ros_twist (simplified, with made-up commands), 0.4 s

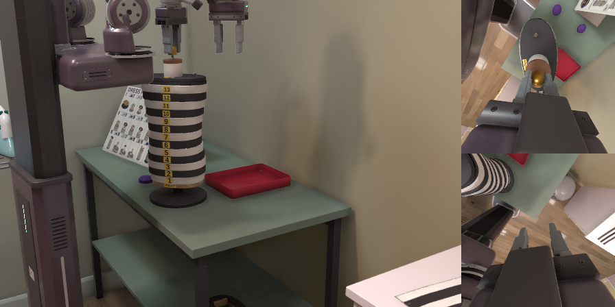R 300 -291 1226, 1 0 -100, 61 -79 0, 45. L 281 -18 1206, -1 1 -100, 92 39 0, 27. Base. Camera -551 -1479 1366, 56 78 -28, 81 -59 -1

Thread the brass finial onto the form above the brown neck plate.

right_twist: {linear: {x: 0.000, y: 0.000, z: 0.000}, angular: {x: 0.00, y: 0.00, z: 0.00}}
right_gripper: {position: 0.045}
left_twist: {linear: {x: 0.000, y: 0.000, z: -0.015}, angular: {x: 0.00, y: 0.00, z: 0.00}}
left_gripper: {position: 0.000}
cmd_vel: {linear: {x: 0.000, y: 0.000}, angular: {z: 0.000}}
